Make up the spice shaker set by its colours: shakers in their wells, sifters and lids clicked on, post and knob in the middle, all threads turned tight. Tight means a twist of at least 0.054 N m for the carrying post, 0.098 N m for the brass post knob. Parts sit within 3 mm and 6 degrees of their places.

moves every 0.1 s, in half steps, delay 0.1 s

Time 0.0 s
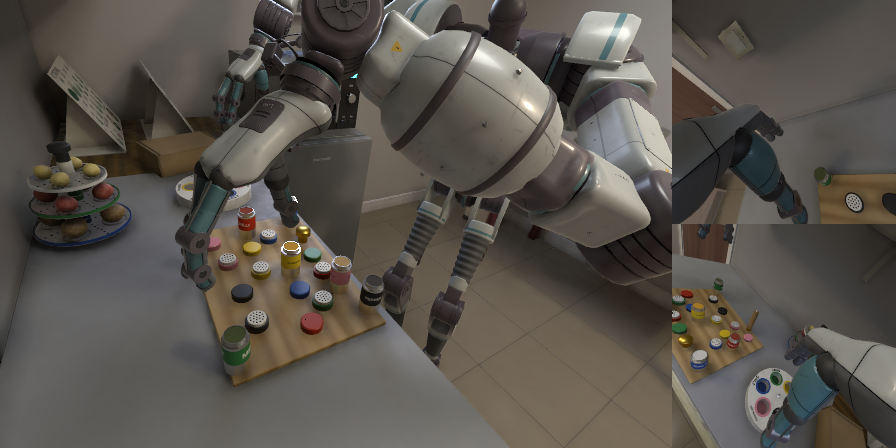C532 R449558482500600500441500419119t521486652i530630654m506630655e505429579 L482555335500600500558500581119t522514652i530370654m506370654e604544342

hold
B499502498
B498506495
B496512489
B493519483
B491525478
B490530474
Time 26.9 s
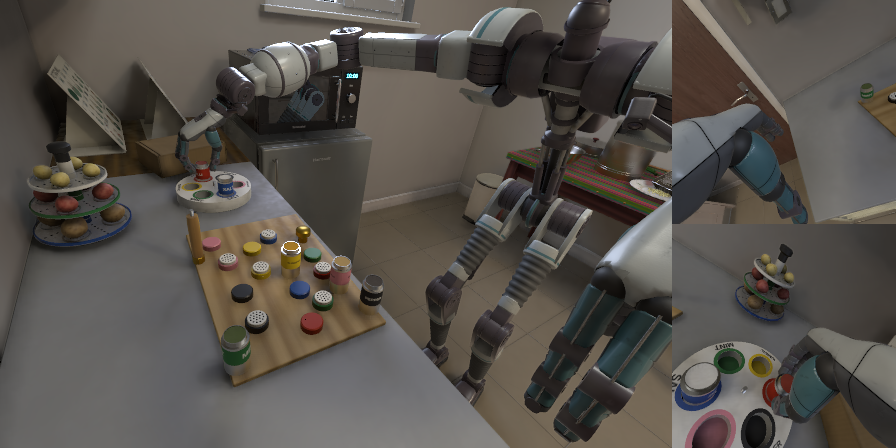C532 R411601487500600500409500459036t522529653i530586655m505583655e514519577 L564555301500600500578500562119t522514652i530370654m506370654e692541308

Rt500498500i500503500m500503500
Rt500497500i500504500m500504500
Rt500497500
Rt500499500i500501500m500503500
R500498500t500499501i500501500m500504500
R500488500t500496501i500504500m500506500
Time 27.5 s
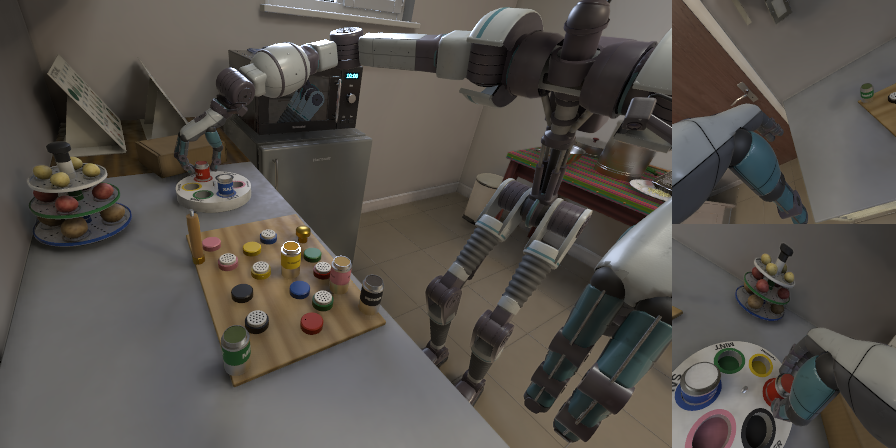C532 R411601487500600500409500459043t521526653i530590655m505588655e514519577 L564555301500600500578500562119t522514652i530370654m506370654e692541308

R501474499t500495500m501506499
R509452489i500503500m501504500
R519438477500498500500
R539442450500496500500
R556460431499494499500e496488496
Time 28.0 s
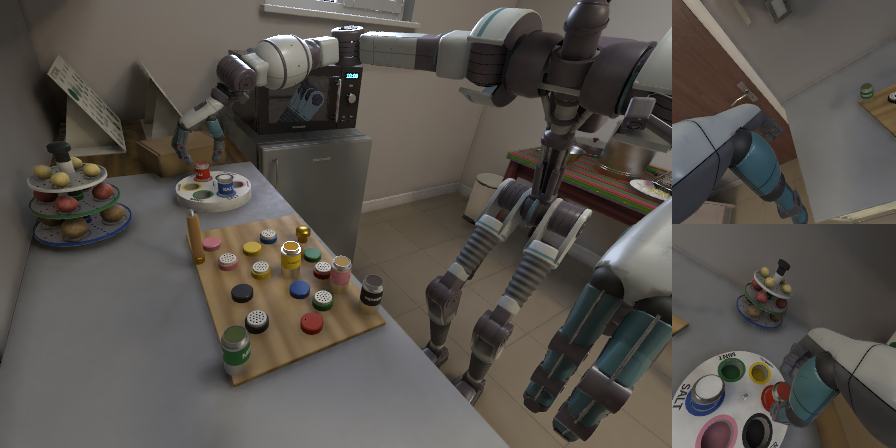C532 R413591484500600500409500459053t521521653i530594655m506595655e514517578 L564555301500600500578500562119t522514652i530370654m506370654e692541308

R568480415499494499500
R570492413500492500500
R573502411501492499500
R573500414500492500500
R571500412499492499500e479504468
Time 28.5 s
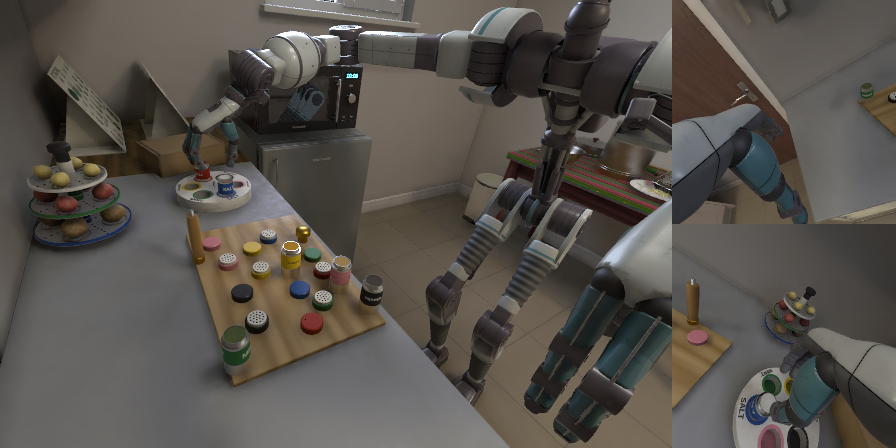C532 R431587463500600500412500453053t521521653i530594655m506595655e512516575 L564555301501600500578500562119t522514652i530370654m506370654e692541308

R573502414499494499500e476502462
R571500412500494500500e473502457
R573500411500492500500
R571502412501492499500
R573502414500492497500
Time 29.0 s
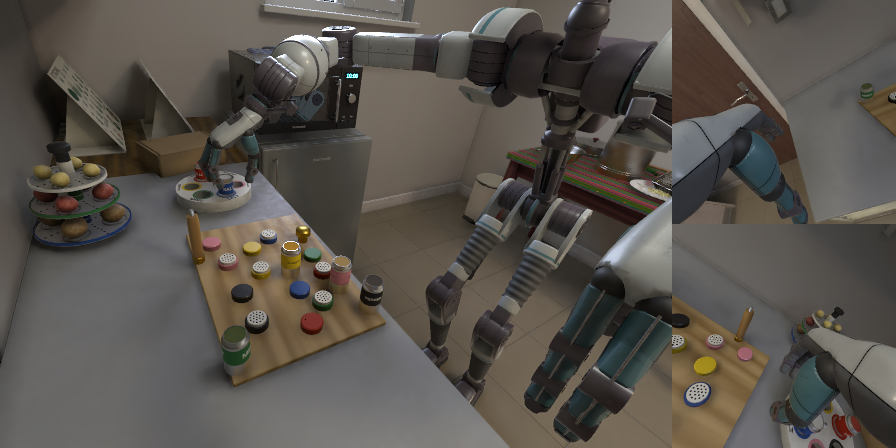C532 R449587441499600500415499448053t521521653i530594655m506595655e507518566 L564555301500600500578500562119t522514652i530370654m506370654e692541308

R573500414499492499500e472508444
R571500412500492500500e471506439
R573500411500492500500e471506434
R573500411500494500500e473510430
R573500414500494500500e474510425
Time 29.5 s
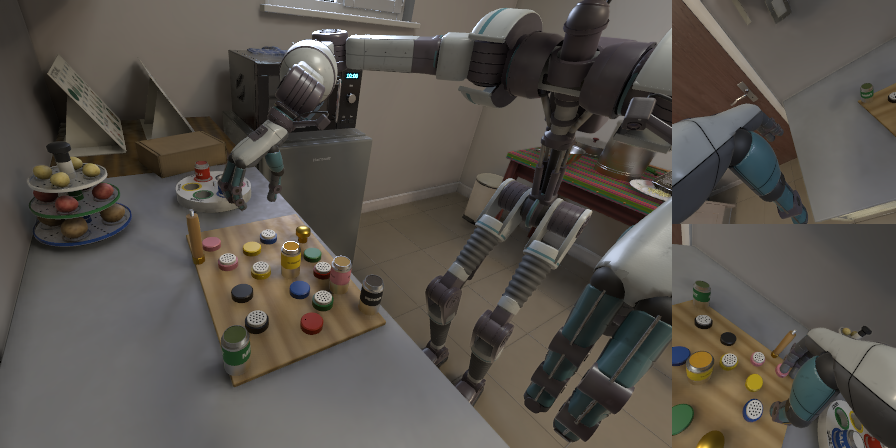C532 R468588419500600500418500443053t521521653i530594655m506595655e499520551 L564555301501600500578500562119t522514652i530370654m506370654e692542308

R573504414500492500500e476512421
R568504418500492500500e479512424
R562504423499494499500e483510426
R552508438499496499500
R540510452500496500500
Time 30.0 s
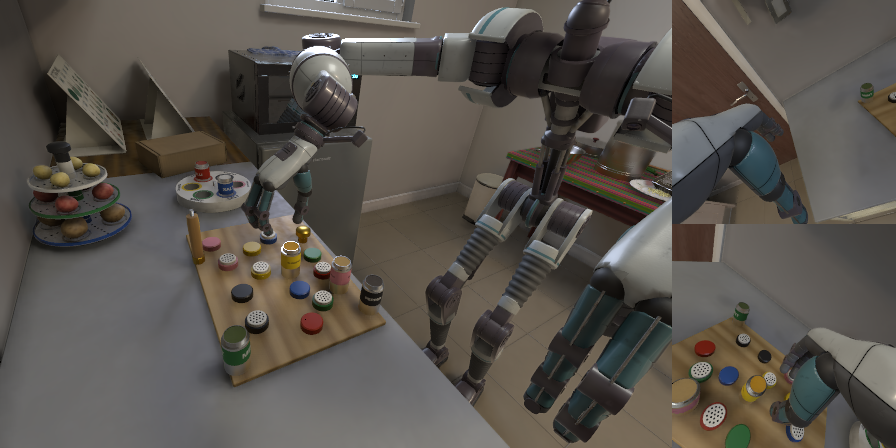C532 R485588398500600500421500438053t521521653i530594655m506595655e494523532 L564555301501600500578500562119t522514652i530370654m506370654e692541308

R525512471
R515510484
R503506494
R501504499
hold
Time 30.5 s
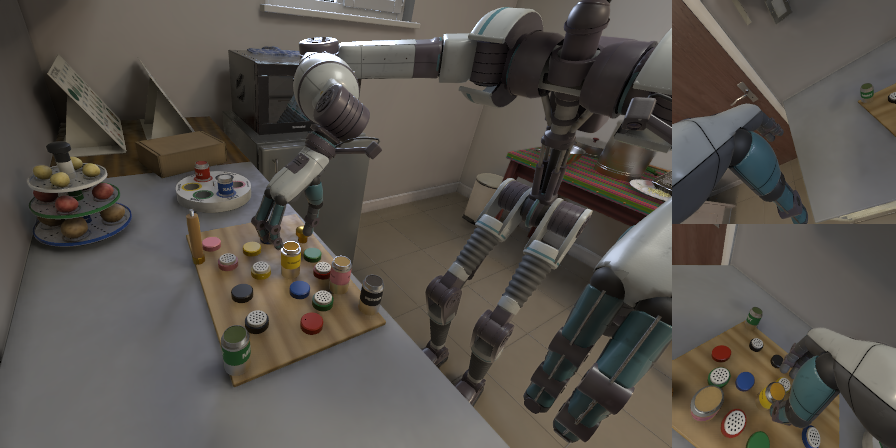C532 R489591393500600500422500437053t521521653i530594655m506595655e493525524 L564555301500600500578500562119t522514652i530370654m506370654e692541308

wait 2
R500506500
R500514500
R501526501
R501536501t500503500i500498500m500498499e501512499
R501540501t500501500i500499500e501512499
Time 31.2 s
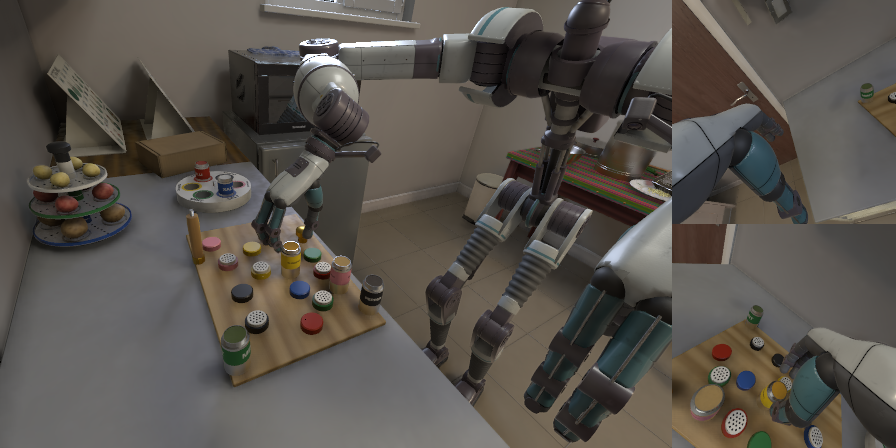C532 R490593393500600500422500437053t521521653i530594655m506595655e493527524 L564555301500600500578500562119t522514652i530370654m506370654e692541308

R500536500t501508499i500495499m500497499e502514496
R500526500t500501500i500499500m500499500e501512499
R500518500t500502500i500498500m500497500
Rt500508500i500494500
Rt500499500i500499500m500500501
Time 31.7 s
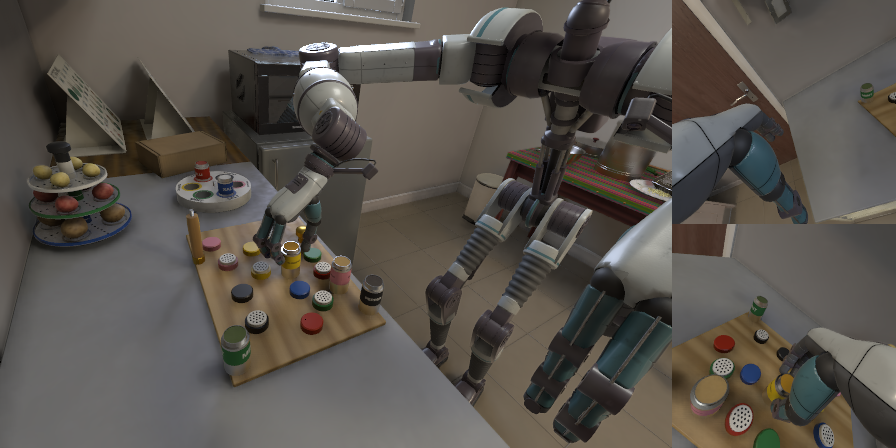C532 R490601393500600500422500437046t522525653i530591654m506592654e493529523 L564555301500600500578500562119t522514652i530370654m506370654e692541308

Rt500501500i500499500m499500500
Rt500509498i500494499m500496499
Rt502522495i500486497m500491498
Rt502527492i499482495m500490497
Rt503524493i499482495m500493498
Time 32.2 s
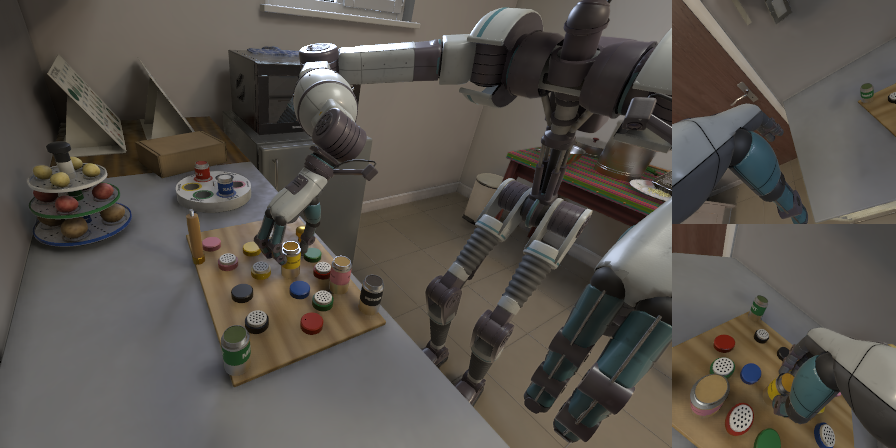C532 R490601393500600500422500437034t521532652i530587654m506587653e493530523 L564555301500600500578500562119t522514652i530370654m506370654e692541308

Rt503525493i499480494m500493498
Rm501492498
Ri499479495
Rt503526493
hold
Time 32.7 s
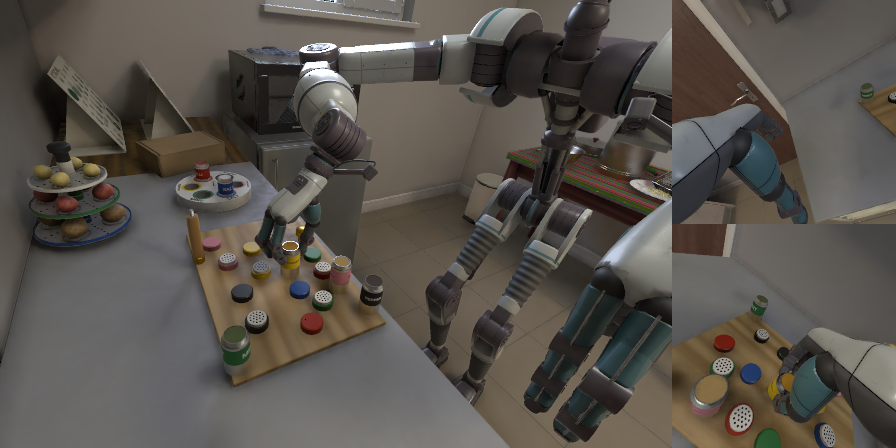C532 R490601393500600500422500437032t521533652i530586654m506585653e493530523 L564555301500600500578500562119t522514652i530370654m506370654e692541308

hold
R500496500
R500490500
R499480501
R493470507
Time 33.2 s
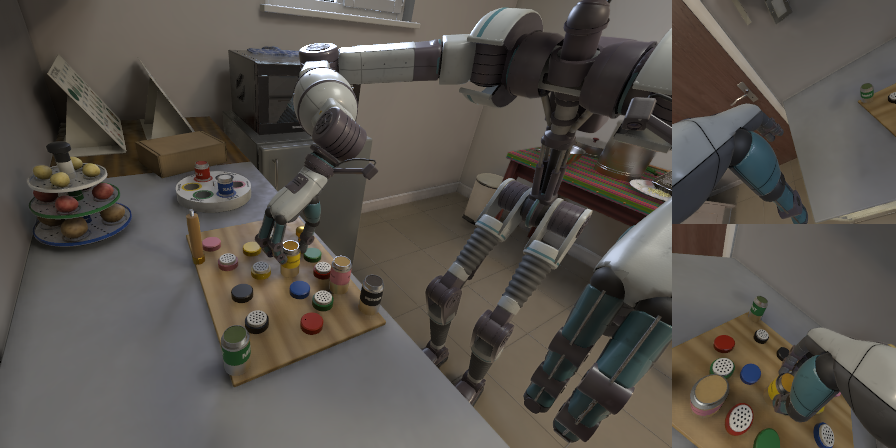C532 R490601393500600500422500437032t521533653i530586655m506585653e493529524 L564555301500600500578500562119t522514652i530370654m506370654e692541308

R472458526
R449456548500502500500e505470553
R427466568500506500500e510470570
R416484578e516478573
R409492579500506500500e519484573
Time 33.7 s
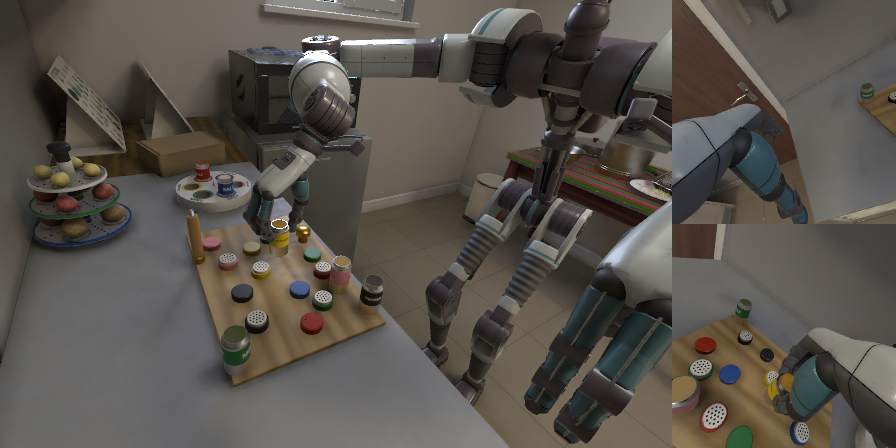C532 R481592401500600500421500438032t521533653i530586655m506585653e494524533 L564556301500600500578500562119t522514652i530370654m506370654e692542308

R407496579500506500500e520488569
R407500579500506500500e520490563
R408498577500506500500e521492557
R409498579500506500500e519490550
R409498579500506500500e518490546
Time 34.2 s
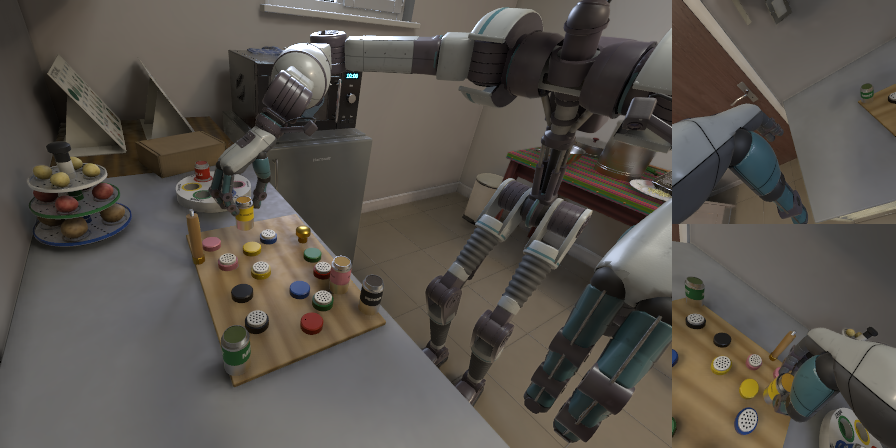C532 R457591421500600500418500442032t521533653i530586655m506585653e499521550 L564555301500600500578500562119t522514652i530370654m506370654e692541308

R408498580499506501500e518490543
R411500580500506500500e518496540
R413498583501506501500e517492536
R415500585501506501500e516494532
R416496586500506503500e516492532
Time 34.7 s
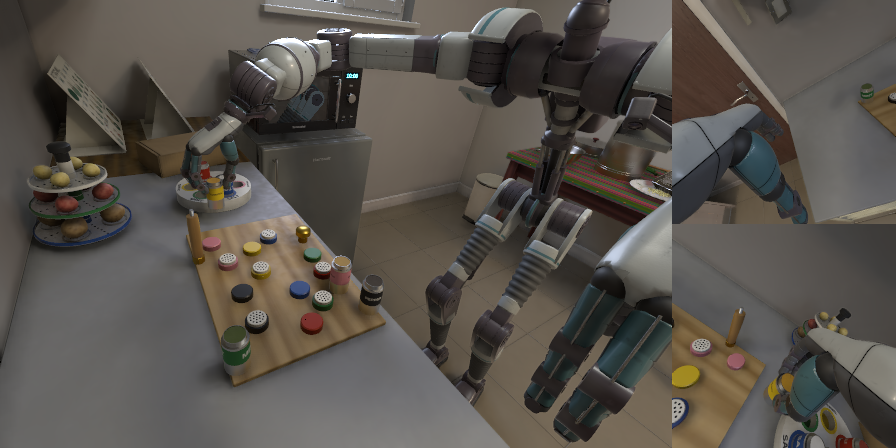C532 R435591441501600500416501446032t521533653i530586655m506585653e503519560 L564555301500600500578500562119t522514652i530370654m506370654e692541308

R419498589500506500500
R426500588500506500500
R432500585
R445508573501504501500
R458512558
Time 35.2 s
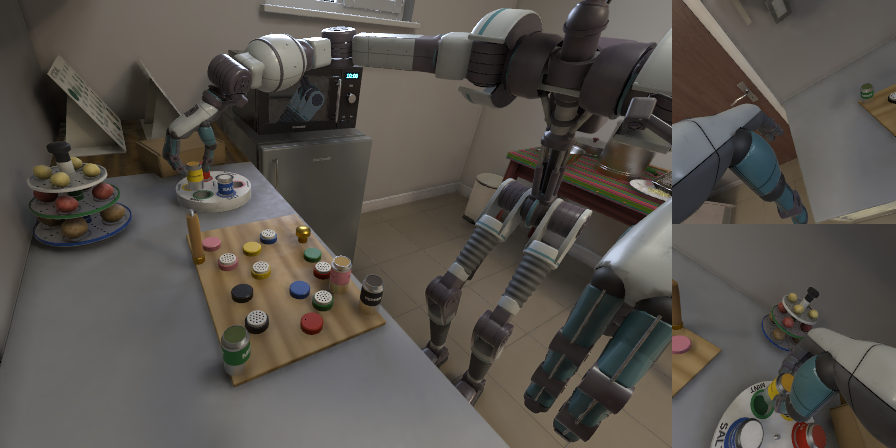C532 R415591463501600500413500450032t521533653i530586655m506585653e507518566 L564555301500600500578500562119t522514652i530370654m506370654e692542308

R476514536
R489514518499502501500
R497510506
hold
hold
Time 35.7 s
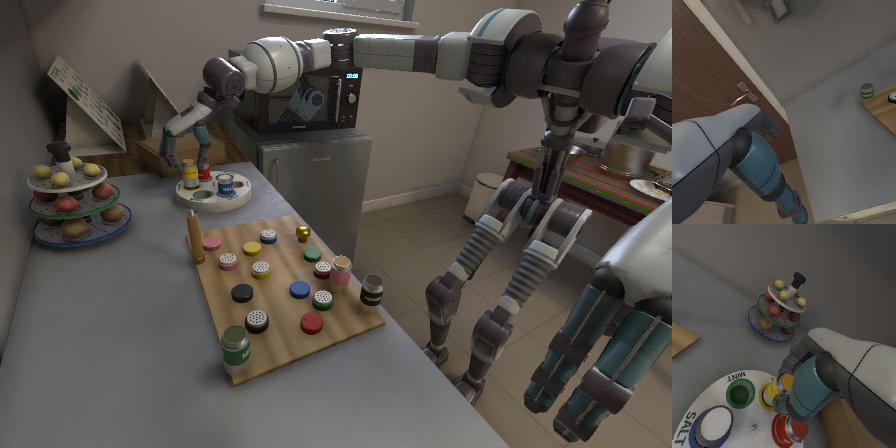C532 R409594471500600499412500452032t521533653i530586655m506585653e508519568 L564555301500600500578500562119t522514652i530370654m506370654e692542308

hold
Rt504527492m500493499
hold
hold
R500500500
hold
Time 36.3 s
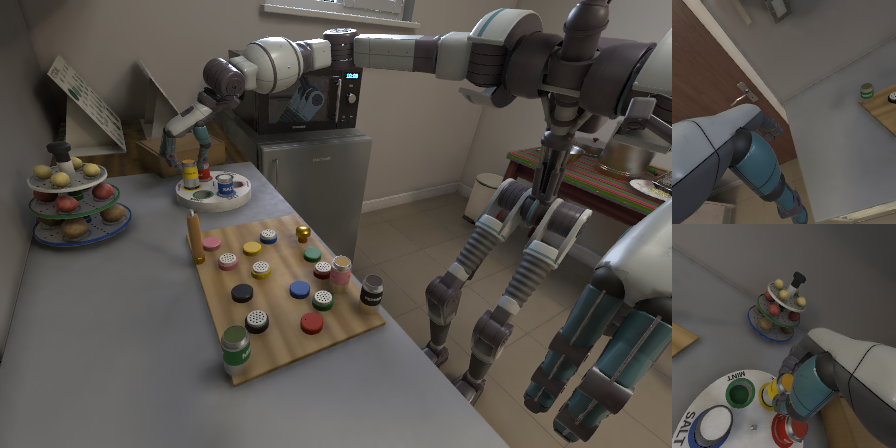C532 R409594472500600499412500452032t522533653i530586655m505585654e508519568 L564555301500600500578500562119t522514652i530370654m506370654e692542308

R500502500
R499506499
R499510499e497496494
R499512499
R499508499
R501510501
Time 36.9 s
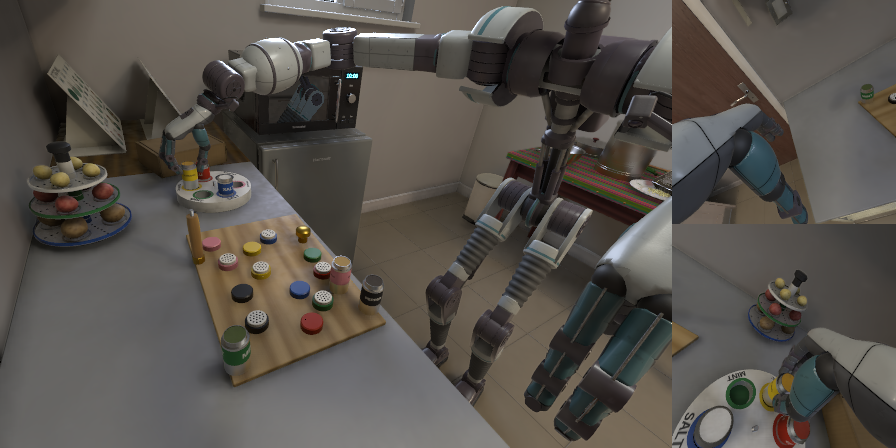C532 R408596471500600499412500452032t522533653i530586655m505585654e508519567 L564555301500600500578500562119t522514652i530370654m506370654e692541308

hold
hold
R500500500
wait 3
R500504500
R500510500
R500516500
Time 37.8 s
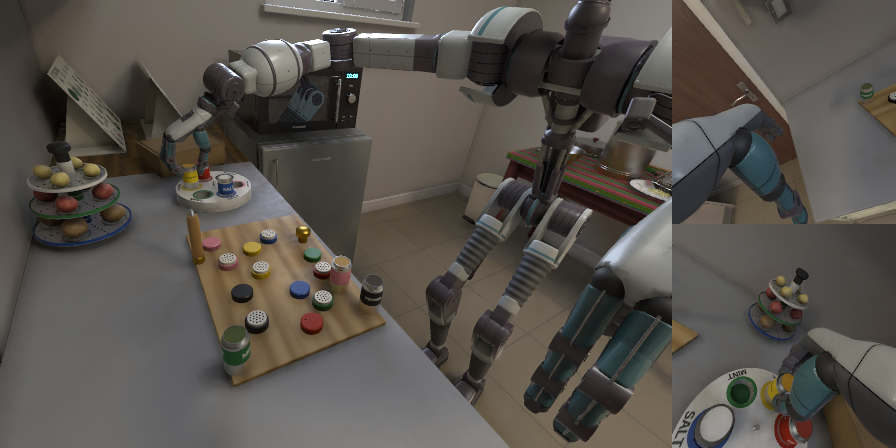C532 R408597471500600499412500452032t522533653i530586655m505585654e508519567 L564555301500600500578500562119t522514652i530370654m506370654e693541308

R499520501
R500516500
R500510500t502520494i500484496m501495498
Rt501507499i500495499m500498500
Rt500499500i500501500m500501500
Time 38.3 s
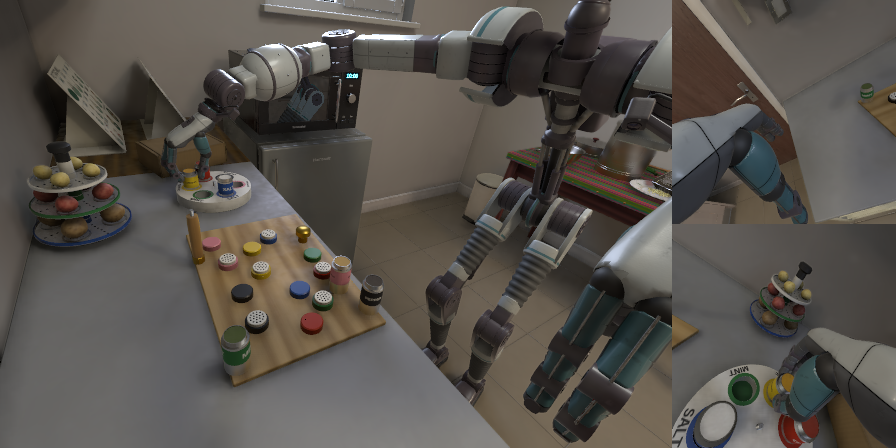C532 R408601471500600499412500452032t522533653i530586655m505585654e507520567 L564555301500600500578500562119t522514652i530370654m506370654e692541308

hold
Ri500501500m500501500
R500502500t500500499m500501500
Rt500498500i500503500m500503500
Ri499503500m500503500
R500498500t500498500
R500488500t500494500i500504500m500505500
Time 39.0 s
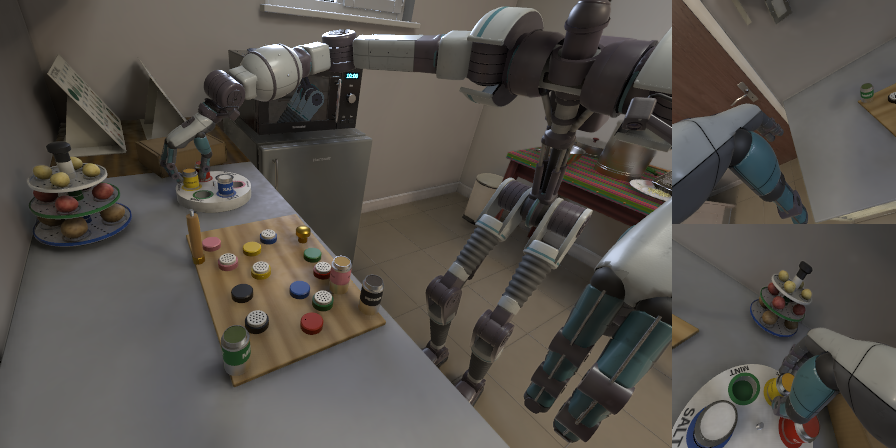C532 R408601471500600499412500452040t521529653i530590655m505589654e507521567 L564555301500600500578500562119t522514652i530370654m506370654e693541308

R501472499t500493500i500505500m500505500
R510450490500498500500i501503500
R526436478
R551444458501496499500
R573462440501492499500e500488503
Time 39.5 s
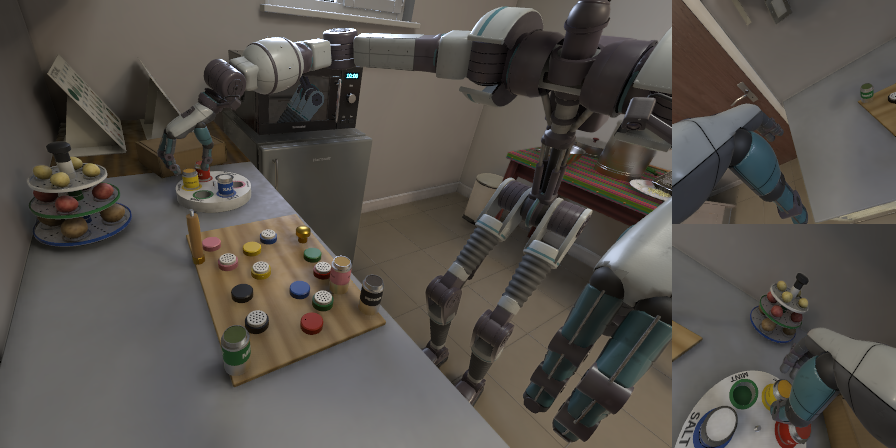C532 R411593470500600499413499451052t521522653i530595655m505594654e508519568 L564555301500600500578500562119t522514652i530370654m506370654e692541308

R586482428501490499500e497490497
R589494425500492500500e496496496
R589498425500492500500e493500490
R590504427499492499500t500499501e491504484
R589498425499490499500e488502478
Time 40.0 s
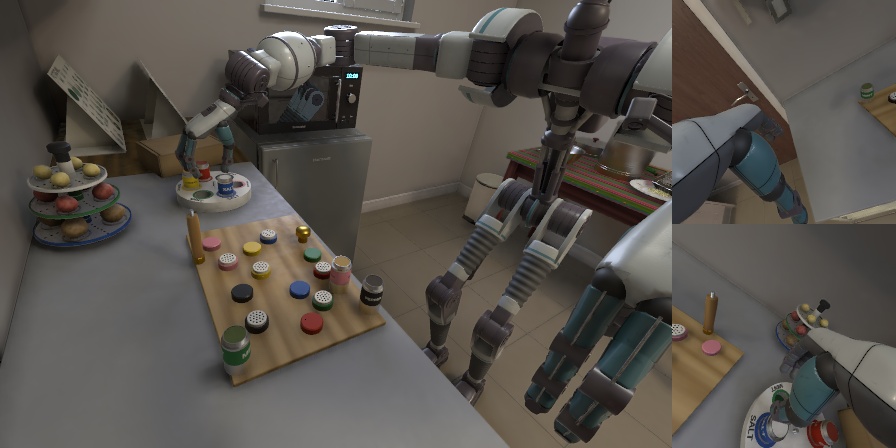C532 R431588453499600500416500445052t521522653i530595655m505594654e508517568 L564556301501600500578499562119t522514652i530370654m506370654e692542308

R592502426500490497500
R590502427501490499500
R589500425500492500500
R589502425500492500500e480504461
R589502425499492499500e478504452
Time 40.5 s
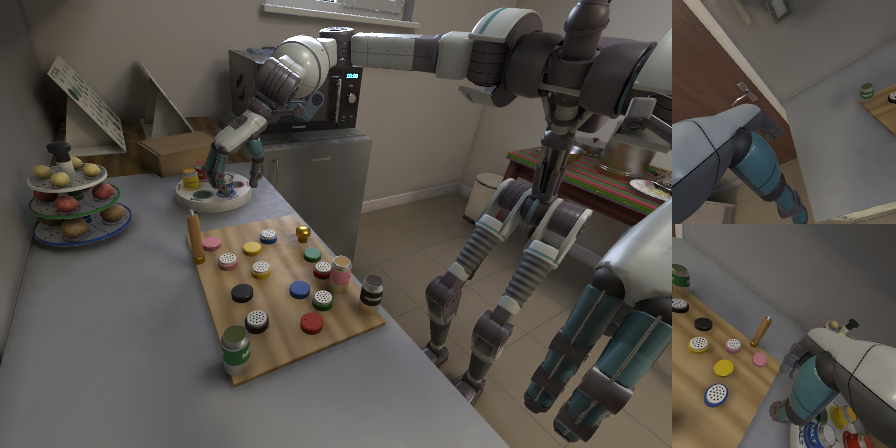C532 R454587434499600500421500439053t521521654i530595655m505594654e504519562 L564555301500600500578500562119t522514652i530370654m506370654e692541308

R589500425499490499500e478504452
R590502427501490499500
R589500425501490499500
R589500425500492500500
R590502427499492499500e478512433
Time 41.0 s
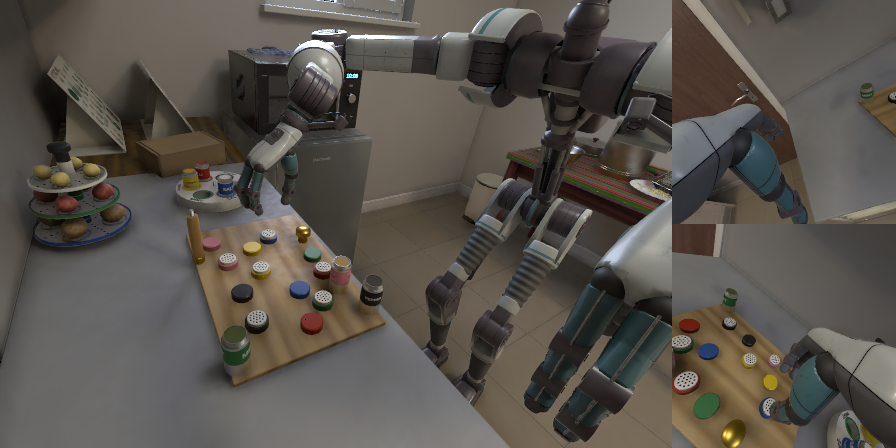C532 R477587416500600500426500433053t521521654i530595655m505594654e499521549 L564555301500600500578500562119t522514652i530370654m506370654e692541308

R591500424499492499500e477504423
R591500424500490500500
R590502427501490499500
R586502431500492500500e486516415
R579504435500492500500e489510418
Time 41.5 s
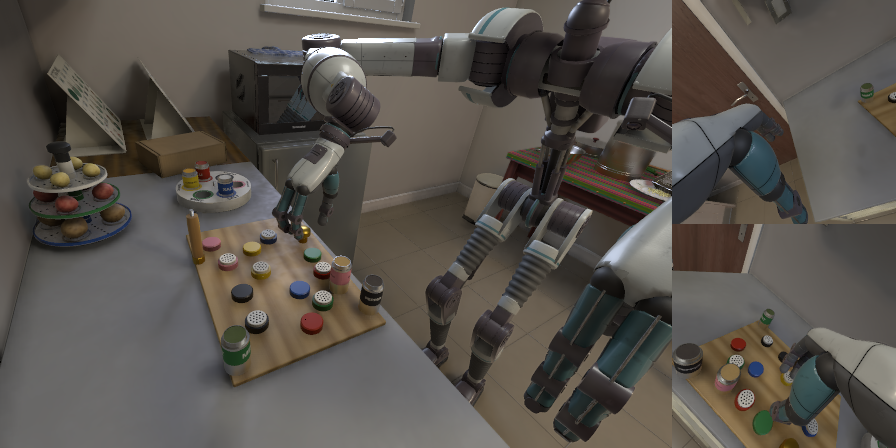C532 R500588397500600500431500428053t521521654i530595655m505594654e493524529 L564555301501600500578500562119t522514652i530370654m506370654e692541308

R566508444500494500500e491510429
R551510458500496500500e496512443
R532512473e498512466
R517510486e499506482
R504508496
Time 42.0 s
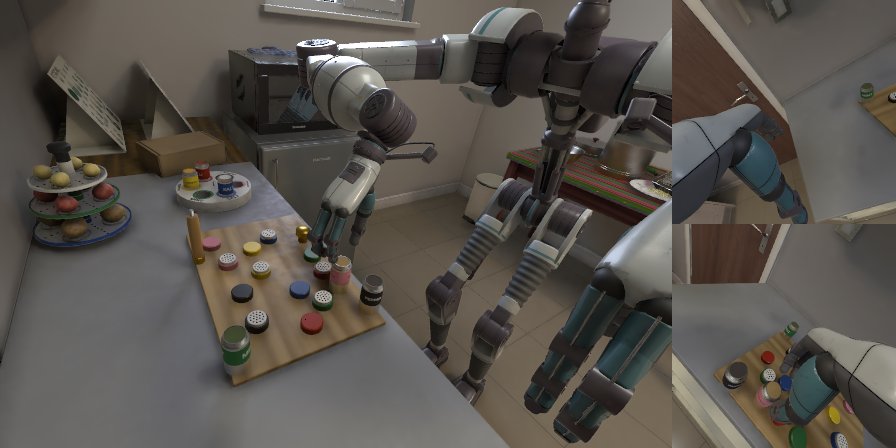C532 R515590384500600500434500425053t521521654i530595655m505594654e492526513 L564555301500600500578500562119t522514652i530370654m506370654e692541308

R501504499
hold
hold
hold
R500506500
R500514500
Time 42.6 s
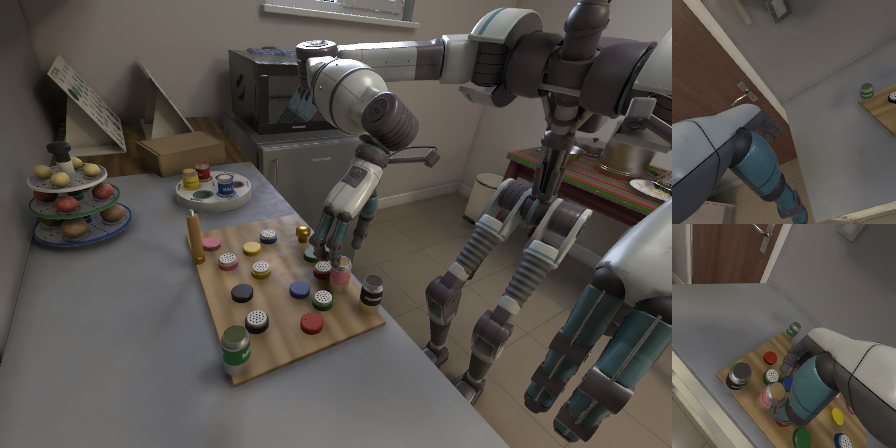C532 R516591384500600500434500425053t521521654i530595655m505594654e492527512 L564555301500600500578500562119t522514652i530370654m506370654e692541308

R500526500
R500536500t500503500i500497500m501498500
R500540500t500502500i500499500m501500500
R500536500t501509499i500494499m500498500
R500526500t500502500i500498500
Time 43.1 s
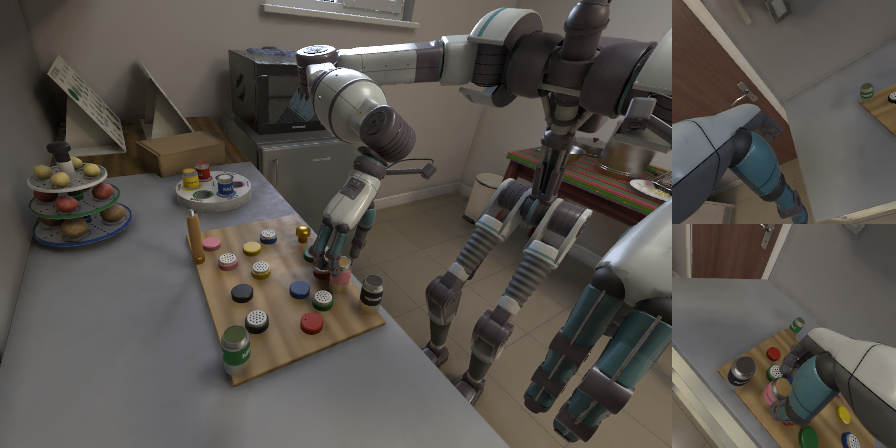C532 R516597384500600500434500425050t521523654i530593655m506593654e492531512 L564555301500600500578500562119t522514652i530370654m506370654e692541308

R500518500t500503500i500498500m500499500
R500508500t500510498i500493499m500496499
Rt500499500i500499500m500498500
hold
Rt500497501m500500501
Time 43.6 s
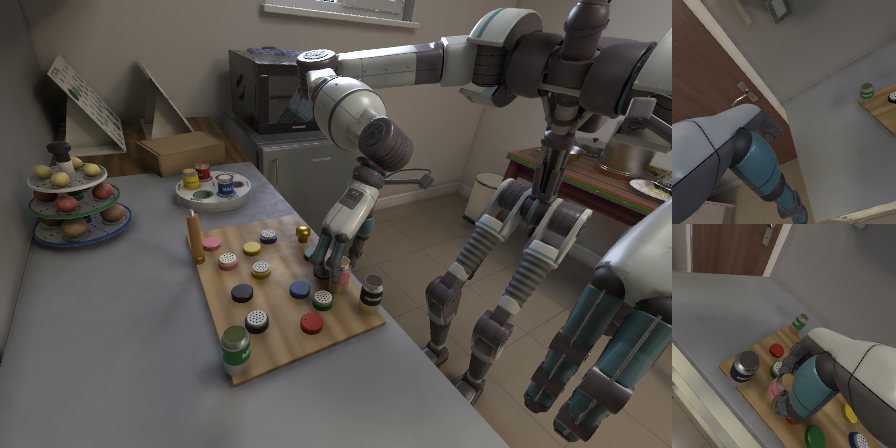C532 R516602383500600500434500425038t522531653i530587654m506590654e493533512 L564555301500600500578500562119t522514652i530370654m506370654e692541308

Rt500499500i499500500m500496500
Rm500495500
Rm500495500
Rm500495500
Ri501500500m500495500
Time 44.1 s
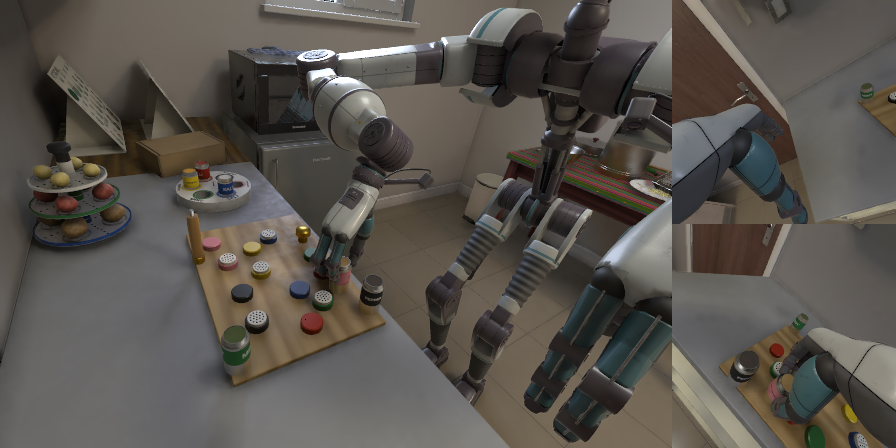C532 R516602384500600500434500425040t522527653i529589655m506585654e493533512 L564555301500600500578500562119t522514652i530370654m506370654e692541308

Rm500495500
Rt500501500m500499500
Rt501512498i500493499m500498499
Rt501519496i499489498m500496498
Rt500513497i499493498
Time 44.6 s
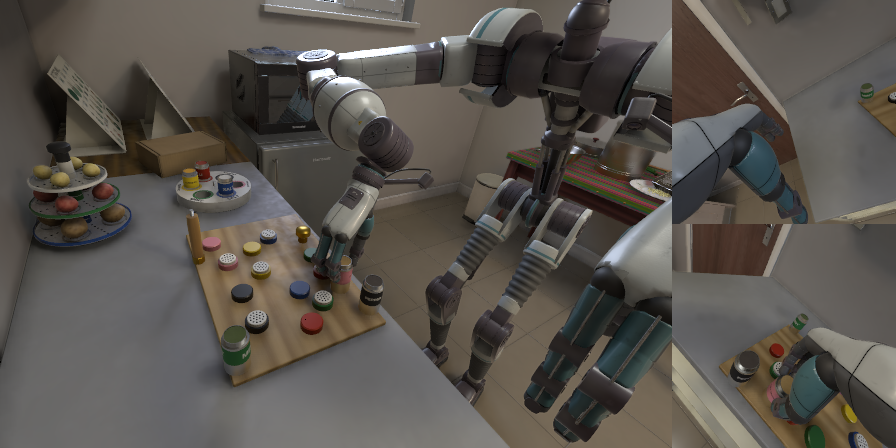C532 R516601384500600500434500425036t522528653i530587654m506582655e493533512 L564555301500600500578500562119t522514652i530370654m506370654e692541308

Rt500514497i500492498m501492497
Rt501517497i500490498m501491497
Rt501520496i500488498m501490497
Rt501520495
hold
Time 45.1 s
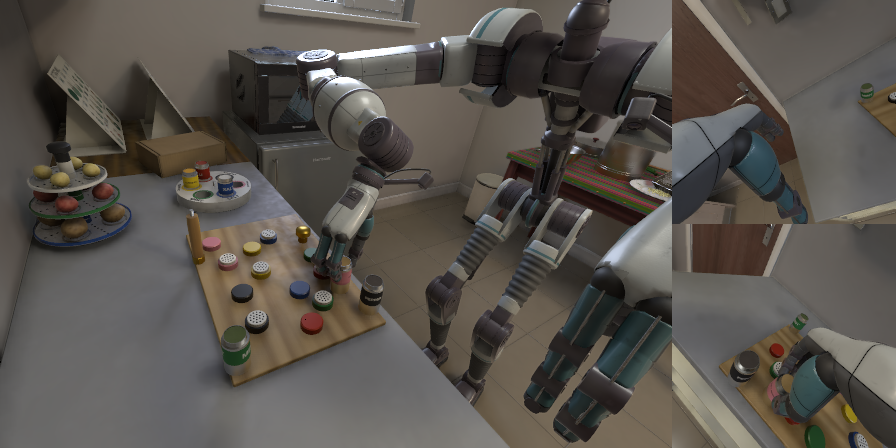C532 R516602384500600500434500425032t522530653i530584654m506582655e493533512 L564555301500600500578500562119t522514652i530370654m506370654e692541308

R500498500
R500492500
R500484500e497486500
R499474501e496480504
R493462510e497474514
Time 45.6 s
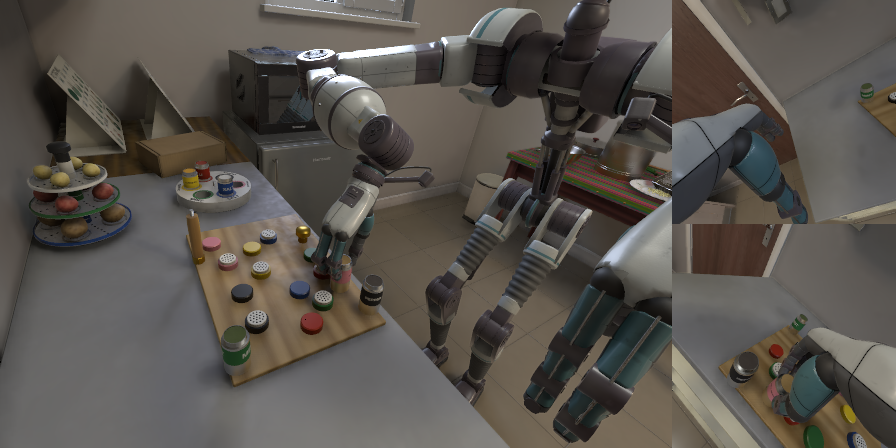C532 R516600384500600500434500425032t522531653i530584654m506582655e492532512 L564555301500600500578500562119t522514652i530370654m506370654e692541308

R481446526500502500500e497468532
R464444550500506500500t501521494i499488496m500490496e499464561
R448458573501508499500t501524493i499486496m500489496e505472585
R439476590500510497500t502527492i499484495m500488495e513478602
R434488597499512499500t502529491e520482610
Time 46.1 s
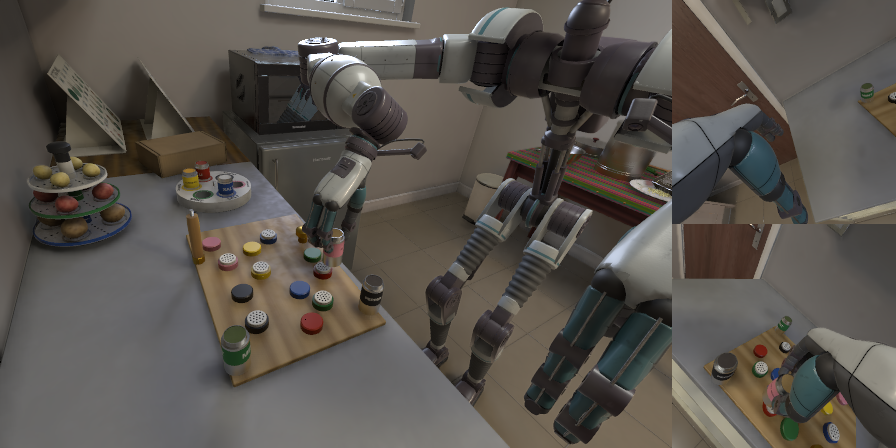C532 R510589393500600500432500427032t522531653i530584654m505582655e492525523 L564556301500600500578500562119t522514652i530370654m506370654e692541308

R437498600500512500500e526486607
R440500600501512501500e530486603
R440500600501512501500e535484599
R440500600500512500500
R440498600501512499500t501525493i500485496
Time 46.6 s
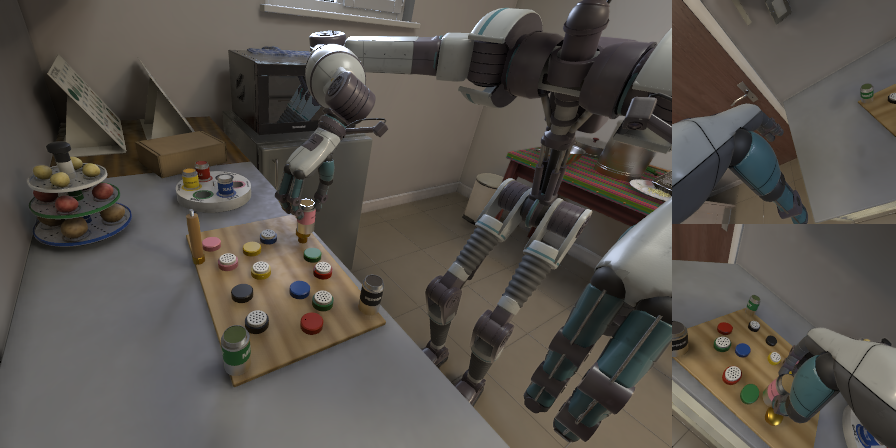C532 R495588415500600500425500434031t522531653i529584654m505581654e499521550 L564555301500600500578500562119t522514652i530370654m506370654e692541308

R440498600501512499500t501520495i500488497m501490497
R438498598500512500500t501519495i500489497m501491497
R437498597500512500500t501522494i500488496m501490496e548482578
R434498597501512501500t501526493i500486496m501489496e547480571
R430498592501512501500t502528491i499484495m501488495e543480561
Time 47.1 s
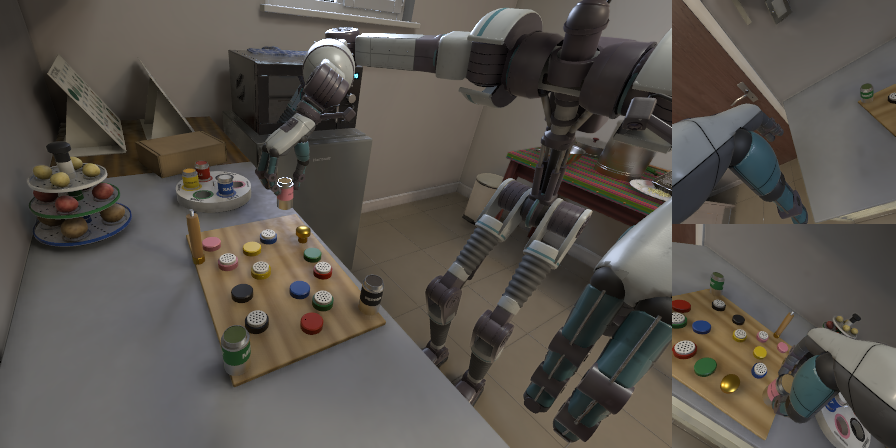C532 R478587442500600500418500443032t522531653i530584654m505582655e511518573 L564555301500600500578500562119t522514652i530370654m506370654e692541308

R429502591500512500500
R423498588500512500500
R420498585500512500500t501525493i500486496m501489496
R416498580500512500500t501527493i500485496m501488496
R414502575501512501500t502528492i500484496
